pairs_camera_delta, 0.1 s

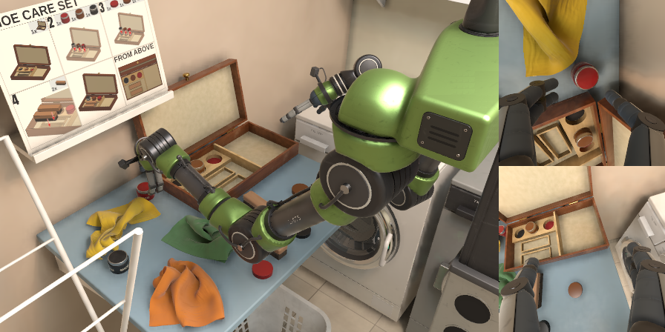R 158 -159 1434, -48 38 79, 75 -30 59, 126, tips 0 -75 146, 12 74 147, -12 74 147. L -296 38 1410, -15 61 77, -49 -73 48, 69, tips 0 44 145, 12 -42 147, -12 -43 146. Base. Camera 1815, -1 -81 -59

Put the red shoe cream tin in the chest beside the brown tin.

R: position x=+0 y=+0 z=+0 rotation rx=-0.1 ry=+0.0 rz=+0.0 thumb thumb_x=+0 thumb_y=+0 thumb_z=+0 | L: position x=-1 y=+1 z=+3 rotation rx=-0.3 ry=-0.1 rz=-0.3 grip=+1 thumb thumb_x=+0 thumb_y=+0 thumb_z=+0 index index_x=+0 index_y=-1 index_z=+0 middle middle_x=+0 middle_y=-1 middle_z=+0 | base forward=+0 left=+0 turn_left=+0.0
